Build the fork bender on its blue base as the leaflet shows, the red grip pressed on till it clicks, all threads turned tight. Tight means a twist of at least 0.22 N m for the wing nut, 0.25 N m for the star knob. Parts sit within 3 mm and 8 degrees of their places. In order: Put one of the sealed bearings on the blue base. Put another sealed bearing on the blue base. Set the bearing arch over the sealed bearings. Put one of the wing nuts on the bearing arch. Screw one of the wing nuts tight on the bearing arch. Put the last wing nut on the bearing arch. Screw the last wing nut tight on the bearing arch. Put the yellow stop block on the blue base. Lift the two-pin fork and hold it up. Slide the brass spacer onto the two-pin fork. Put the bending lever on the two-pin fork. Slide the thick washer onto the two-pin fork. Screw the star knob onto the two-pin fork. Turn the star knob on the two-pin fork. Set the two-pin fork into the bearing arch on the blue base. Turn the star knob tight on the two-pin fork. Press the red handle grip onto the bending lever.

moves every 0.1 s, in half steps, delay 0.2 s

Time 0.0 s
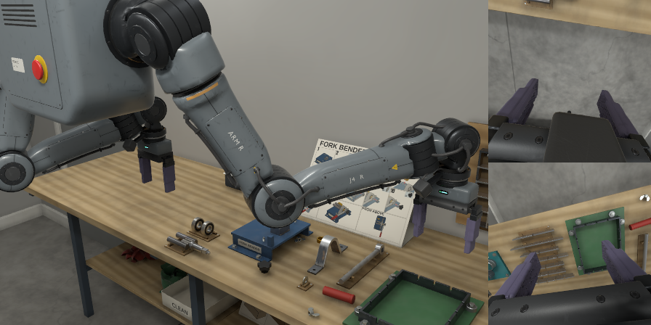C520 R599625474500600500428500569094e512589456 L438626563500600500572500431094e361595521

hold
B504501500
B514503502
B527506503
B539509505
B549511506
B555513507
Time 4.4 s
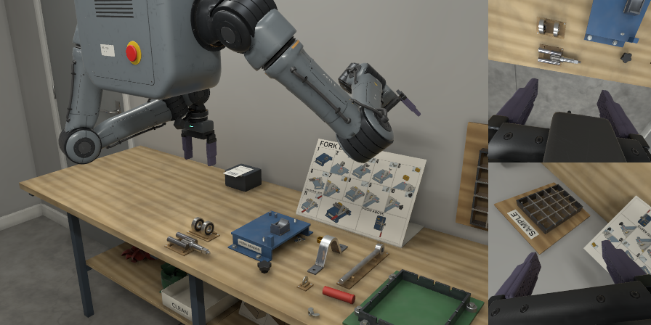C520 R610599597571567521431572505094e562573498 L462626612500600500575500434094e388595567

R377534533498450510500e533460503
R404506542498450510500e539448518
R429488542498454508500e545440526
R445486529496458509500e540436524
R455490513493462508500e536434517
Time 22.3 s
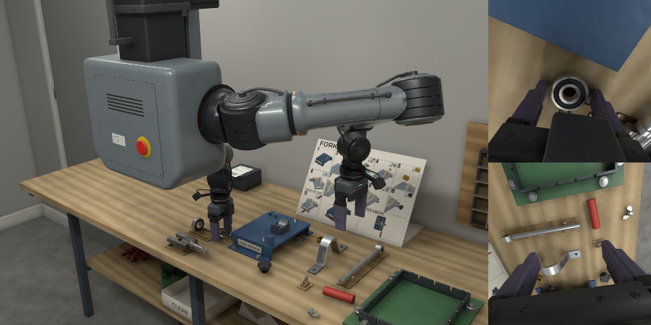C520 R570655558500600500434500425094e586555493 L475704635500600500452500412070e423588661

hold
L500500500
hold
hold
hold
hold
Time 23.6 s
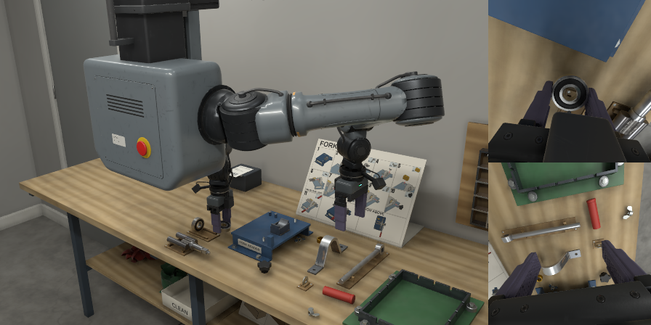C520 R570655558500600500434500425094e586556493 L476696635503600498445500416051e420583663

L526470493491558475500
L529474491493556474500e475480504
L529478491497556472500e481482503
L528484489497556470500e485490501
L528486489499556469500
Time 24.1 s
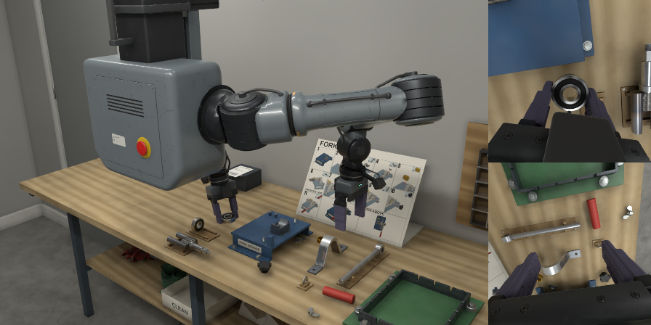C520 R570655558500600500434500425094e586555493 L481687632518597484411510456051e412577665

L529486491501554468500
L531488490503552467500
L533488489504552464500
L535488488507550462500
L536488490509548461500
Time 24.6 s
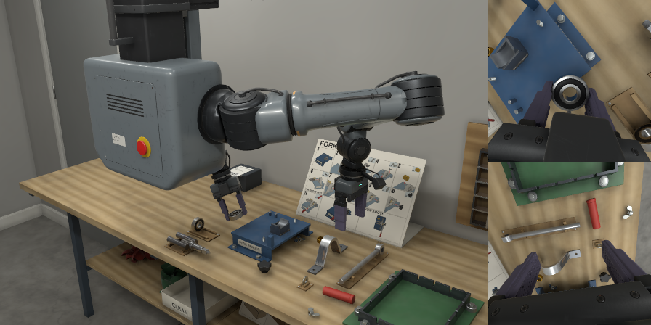C520 R570655558500600500434500425094e586555493 L490684630534589470407537506051e408576665

L535488488511548460500
L535488488511546458500
L535488488513544457500e498522496
L535486488513542457500
L534486491515540456500
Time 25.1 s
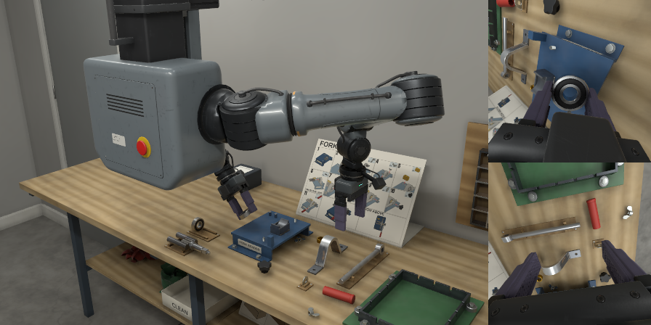C520 R570655558500600500434500425094e586555493 L500680626548577458440564548051e408578665

L536486490518540452500
L535488488519538451500
L533486489519534451500
L533486489519532451500
L533486489521530450500
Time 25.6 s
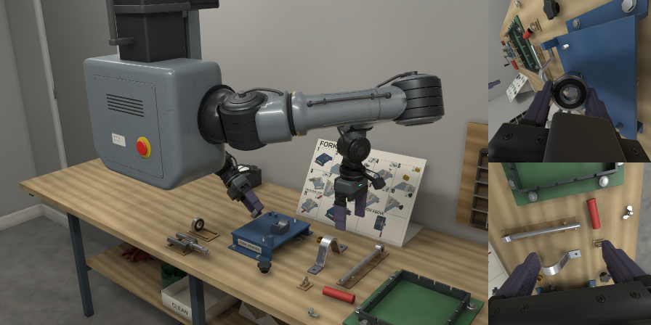C520 R570655558500600500434500425094e586555493 L509677623560560448494569572051e410583664

L534486491523528449500
L531488490525526448500
L529488491525524446500e525522491
L527490490525520446500
L526490493525518446500
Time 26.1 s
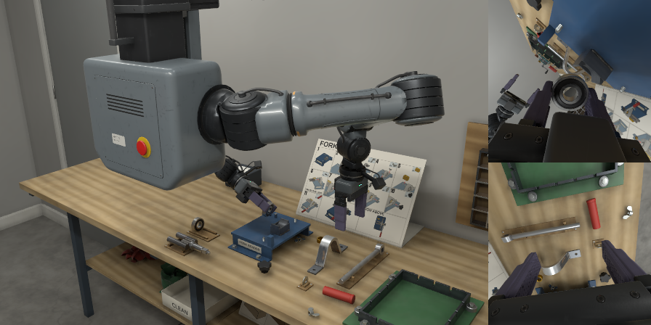C520 R570655558500600500434500425094e586555493 L518673621569542440543542579051e415588662

L523496492523516449500
L527512488515508469500
L530528484
L521520489499500498500
L507508496
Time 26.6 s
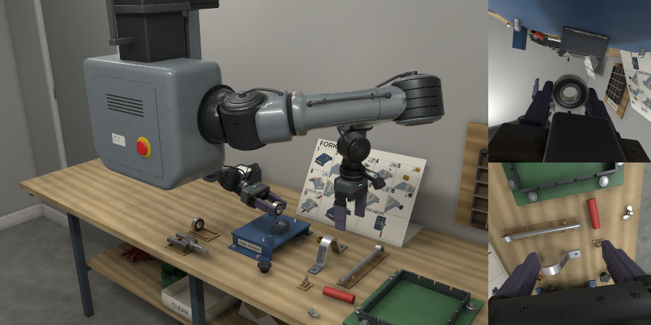C520 R570655558500600500434500425094e586555493 L525673618573523436566500575051e422597659

hold
hold
L500508500501500502500
L500518500
L500518500
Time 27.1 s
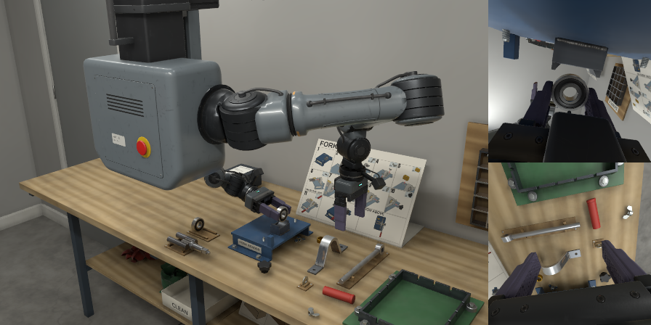C520 R570655558500600500434500425094e586555493 L528676617574523436566500575051e425600657

L500514500
L500512500
L500512500
L500508500
hold
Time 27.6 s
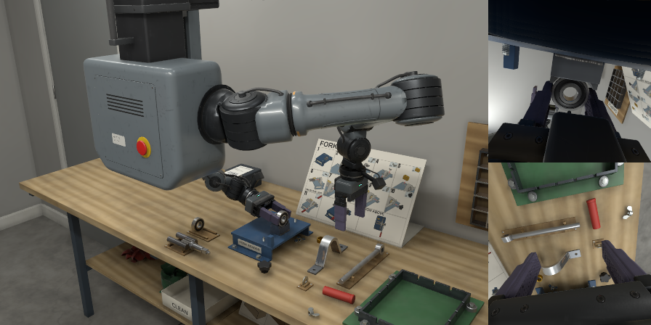C520 R570655558500600500434500425094e586555493 L528680617573523436566500575051e426603655

hold
L500500500500500500512
hold
hold
hold
hold
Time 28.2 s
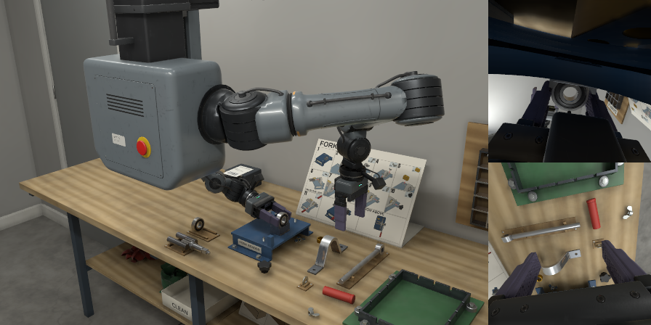C520 R570655558500600500434500425094e586555493 L528681617573523436566500576061e426604655

hold
L480494518
L460486535501500502500
L447478549506500508500
L443470551513500516500e447430537
L444464548521500523500e440414536
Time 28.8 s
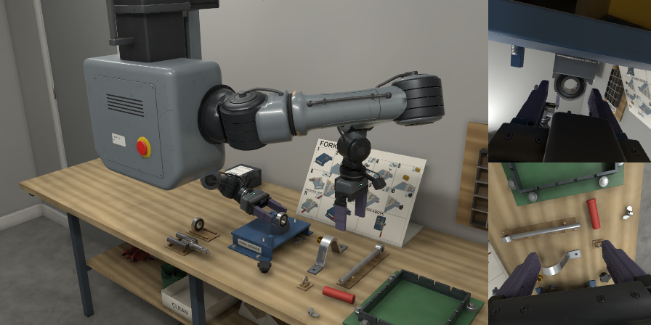C520 R570655558500600500434500425094e586555493 L522679622573525437565500576063e422602657

L442468540528502531507e441410529
L436482529529502534500e444424518
L431496523529500534500e448444509
L423508521529500534500e454460504
L418516521529502534500e457474500
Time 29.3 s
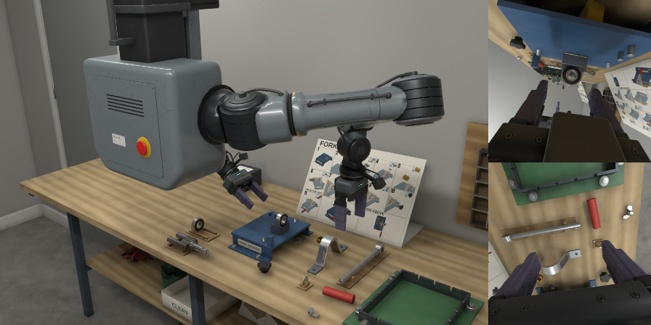C520 R570655558500600500434500425094e586556493 L506672633563556446565500576070e407581665

L416518520529502534500
L413516519530500536500
L414516521530500536500e478480498
L415516523529500534500e483490498
L414516521528500535500e493490499
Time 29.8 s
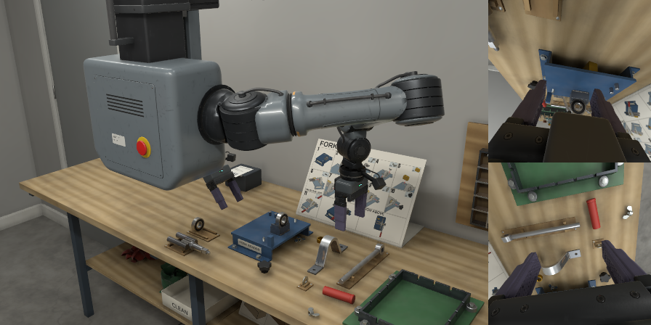C520 R570655558500600500434500425094e586555493 L483676638540585466565499576070e395571665

L414514521530500536500e497500499
L418514521530500536500
L424516520529500532500
L439522517522500525500
L456530512513500516500
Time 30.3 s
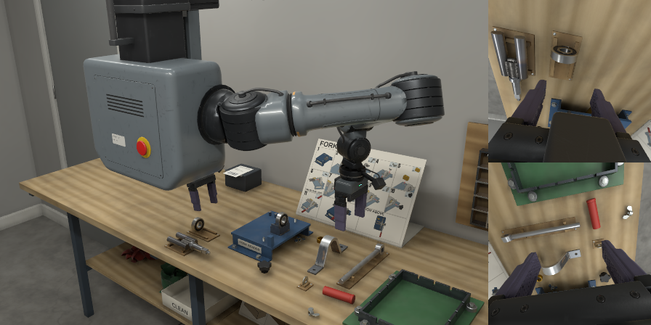C520 R570655558500600500434500425094e586556493 L460680644510599491565500576070e392570664

L476522506506500508500e504514500
Le502508499
L500500500501500502500
hold
hold
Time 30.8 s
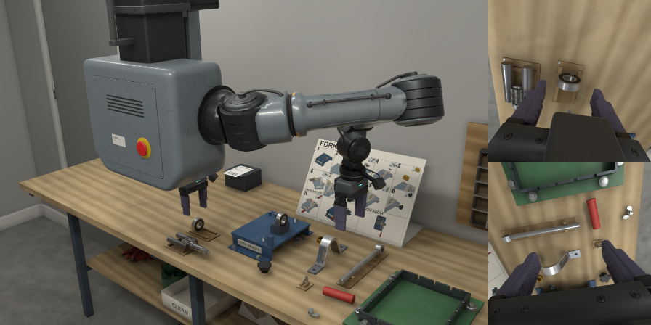C520 R570655558500600500434500425094e586556493 L451684646500600500565500576070e394571664

L500522500
L500544500500502500500
L501550497
L502546499
L500544500
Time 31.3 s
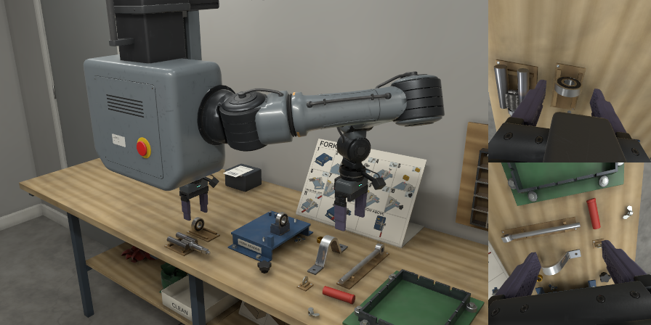C520 R570655558500600500434500425094e586556493 L452690646500600500566500575070e396574665

L498540501e504528495
L498524501e497524495
L500508500e496510497
Le500500500
L500500500500500500469
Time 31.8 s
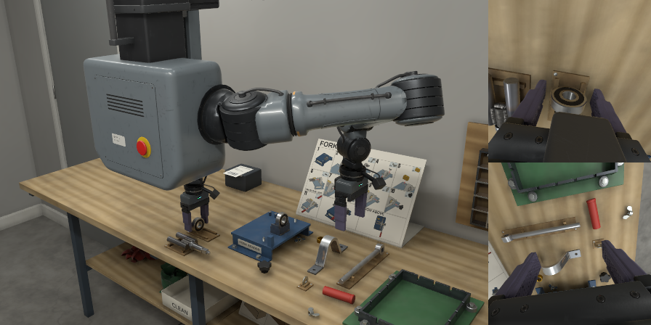C520 R570655558500600500434500425094e586555493 L452700646500600500566500575070e399581664

hold
hold
hold
hold
hold
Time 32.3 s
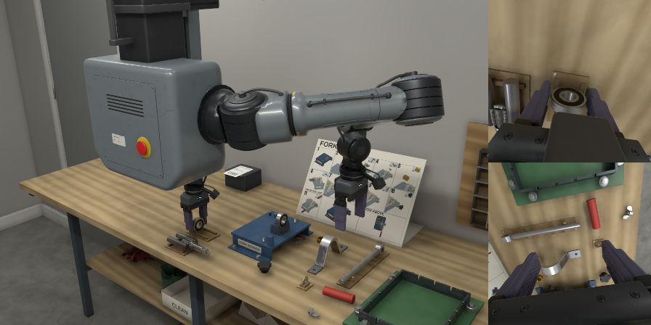C520 R570655558500600500434500425094e586556493 L452700646500600500566500575052e399581664

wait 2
L512476496
L528452492
L553448485
L577454475
L591458470
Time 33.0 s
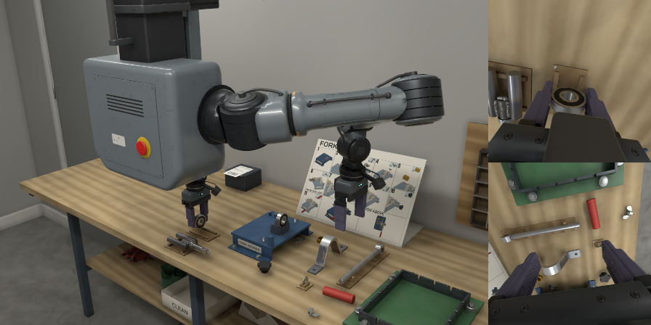C520 R570655558500600500434500425094e586556493 L454695645500600500566500575051e400579664

L589460471
L588460474
L590458473e583484490
L591458470e583482485
L589460471e578484481
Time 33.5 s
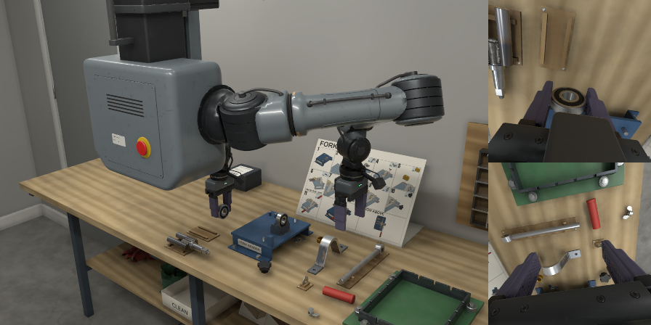C520 R570655558500600500434500425094e586556493 L477683638500600500566500575051e420576665

L587460472e576482478
L588460474e576482473
L585464473e570484470
L581472473e568486466
L574502477
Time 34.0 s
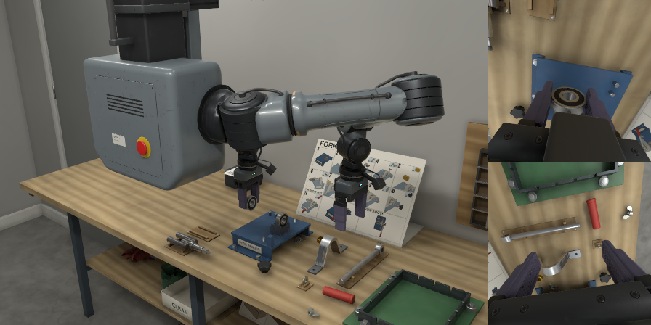C520 R570655558500600500434500425094e586556493 L502672630500600500566500575051e442572659

L561532479499500498500
L542546482
L525548487
L511530494502500499500
hold
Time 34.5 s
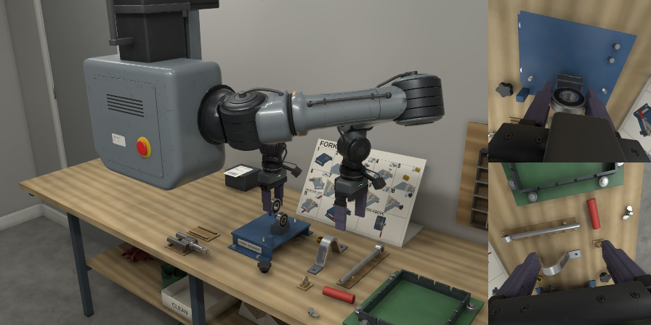C520 R570655558500600500434500425094e586555493 L520675624500600500566500575051e459574649

hold
hold
L501510497
L503518496
L503520496
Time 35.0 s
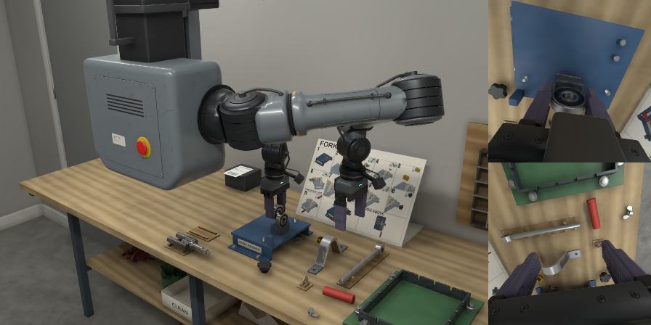C520 R570655558500600500434500425094e586555493 L521679623500600500566500575051e460577648

L503514501
L501512502
L500512500
hold
L500502500
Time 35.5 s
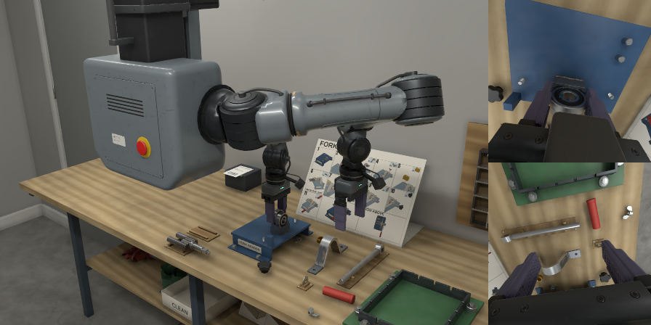C520 R570655558500600500434500425094e586555493 L522683623500600500566500575051e461579646

hold
hold
L500500500498500501512
hold
L500500500500500500500
hold
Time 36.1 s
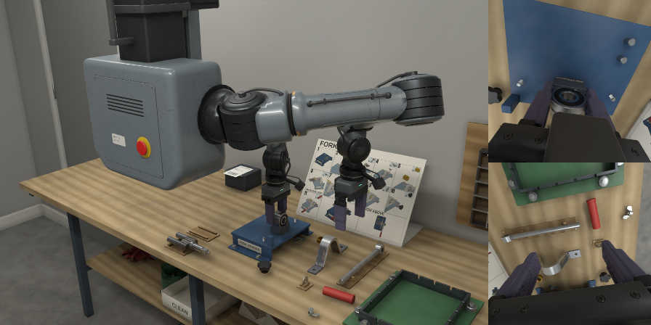C520 R570655558500600500434500425094e586555493 L522684622500600500566500575051e461580646

hold
hold
L500474500
R499502503500496500460 L496448505
R496512522500472500460 L479432520
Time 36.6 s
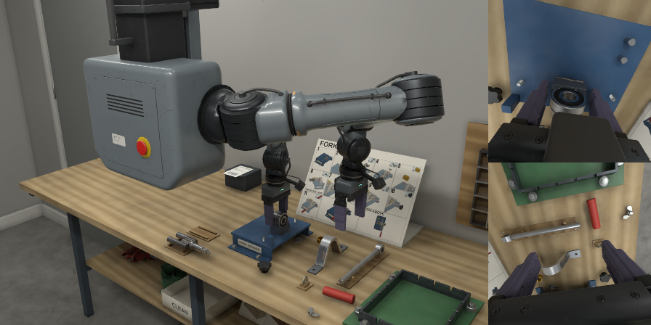C520 R570655558500600500434500425094e586555493 L522684622500600500566500575063e462580646

R490524541500446500460 L459434538
R485528553500434500500 L444450552
R487528552500434500500e497500567 L435470557
R486528550500434500472 L432480559
R488528550500434500500 L427482564
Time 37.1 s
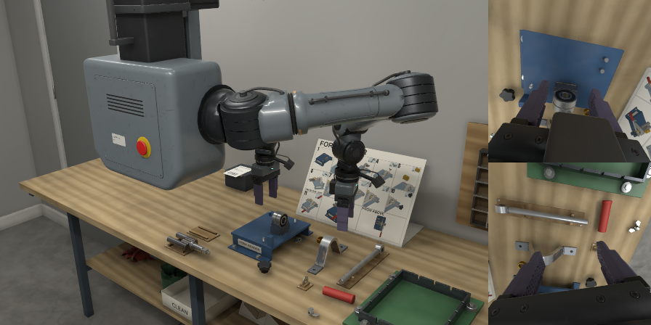C520 R568660567500600500469500405073e586557503 L512668631500600500566500575063e451570654

R488528550500434500500 L426482566
R488528550502434499500 L426482564
R488528550502434499500e484502563 L426482564
R488528550500434500500 L429482563
R489526547500434500500 L439484555
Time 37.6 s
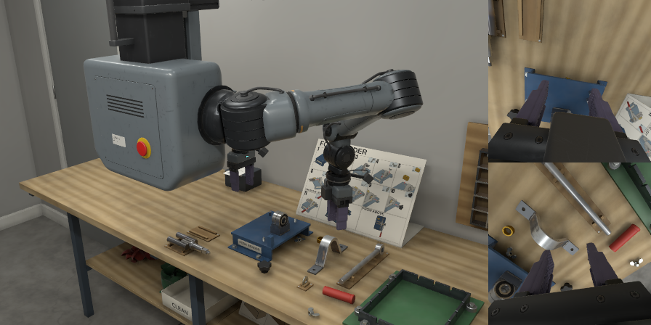C520 R564668580500600500532500405052e583558520 L492663649500600500566500575063e429566664

R489526540500436500500 L454488541
R493532533500452500500e487520536 L475494520
R494538528500472500500e491538525 L492498506e492498502
R495528516502486499500 Le501490502
hold
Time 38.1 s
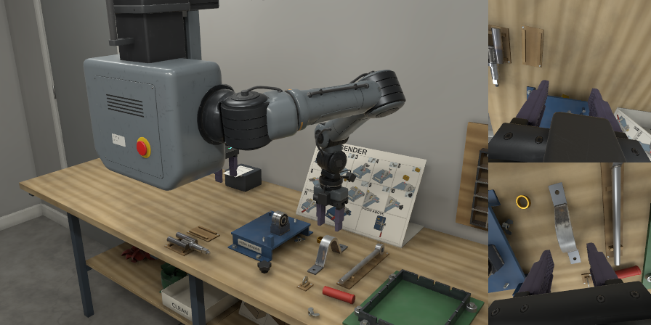C520 R561677592500600499576499435052e578561535 L479660659500600500566500575063e412563666

hold
hold
R503518496501502502500
R504538495e503538496
R503540494e502544492
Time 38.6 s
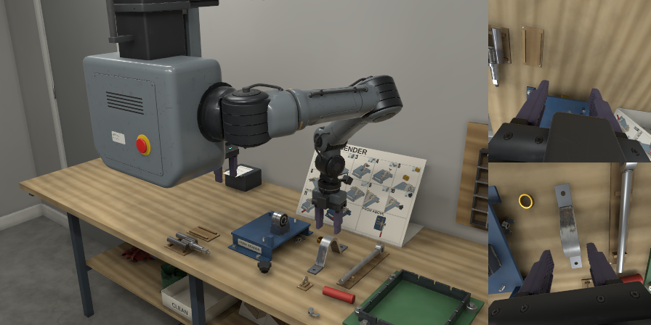C520 R561679593501600500578500438052e578564537 L479660659500600500566500575063e413562666

R501530497e500532496
R501514502500500500500e498516501
hold
hold
R500500500500500500466
